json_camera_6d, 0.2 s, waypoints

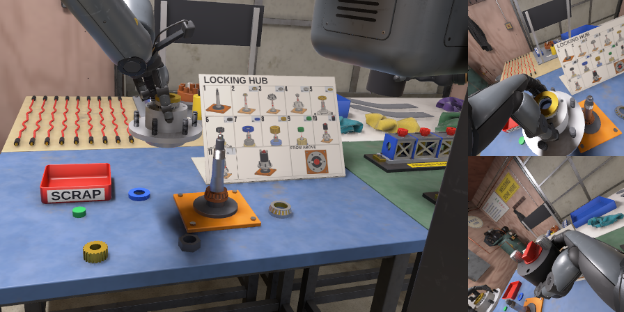R 361 -198 1030, -97 23 -8, -16 -37 92, 77, tips 10 1 123, 28 93 125, 6 95 124, -17 96 121. L -138 -97 903, 24 86 45, 31 37 -88, 75, tips 13 -1 124, 28 -92 125, 6 -93 125, -14 -43 56. Base. Camera 505, 8 -93 -36
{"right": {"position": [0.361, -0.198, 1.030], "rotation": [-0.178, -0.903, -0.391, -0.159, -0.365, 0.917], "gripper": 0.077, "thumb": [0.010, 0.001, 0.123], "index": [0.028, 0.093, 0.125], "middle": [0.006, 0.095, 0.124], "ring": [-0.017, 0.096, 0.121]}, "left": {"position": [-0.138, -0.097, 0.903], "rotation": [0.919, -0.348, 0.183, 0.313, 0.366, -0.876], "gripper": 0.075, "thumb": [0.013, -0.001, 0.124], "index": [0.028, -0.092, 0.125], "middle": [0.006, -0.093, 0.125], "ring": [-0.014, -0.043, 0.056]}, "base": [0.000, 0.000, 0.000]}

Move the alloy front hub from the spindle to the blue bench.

{"right": {"position": [0.364, -0.199, 1.028], "rotation": [-0.176, -0.903, -0.392, -0.159, -0.367, 0.916], "gripper": 0.062, "thumb": [0.018, 0.043, 0.119], "index": [0.026, 0.069, 0.125], "middle": [0.006, 0.081, 0.124], "ring": [-0.016, 0.090, 0.121]}, "left": {"position": [-0.173, -0.082, 0.888], "rotation": [0.923, -0.342, 0.175, 0.304, 0.371, -0.878], "gripper": 0.060, "thumb": [0.019, -0.042, 0.119], "index": [0.026, -0.072, 0.125], "middle": [0.006, -0.072, 0.122], "ring": [-0.013, -0.043, 0.056]}, "base": [0.000, 0.000, 0.000]}
